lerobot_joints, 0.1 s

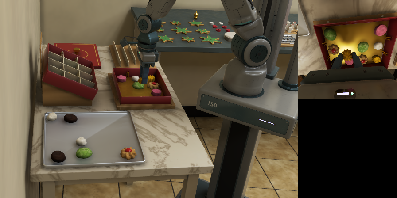R joints 47 26 -29 131 27 28 -47, 171 -352 59, 0 0 -100, -78 -63 0, 32. Torso joints 565. Base. Camera 1488 283 755, -80 -37 -47, -46 88 10
{"j1.pos": 47.3, "j2.pos": 26.4, "j3.pos": -28.9, "j4.pos": 131.3, "j5.pos": 27.4, "j6.pos": 28.1, "j7.pos": -47.1, "grip.pos": 29, "t1.pos": 565.4, "forward.pos": 0.0, "left.pos": 0.0, "turn_left.pos": 0.0}

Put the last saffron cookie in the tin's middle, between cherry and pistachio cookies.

{"j1.pos": 50.5, "j2.pos": 29.3, "j3.pos": -25.8, "j4.pos": 131.1, "j5.pos": 30.2, "j6.pos": 25.3, "j7.pos": -50.0, "grip.pos": 27, "t1.pos": 565.3, "forward.pos": 0.0, "left.pos": 0.0, "turn_left.pos": 0.0}
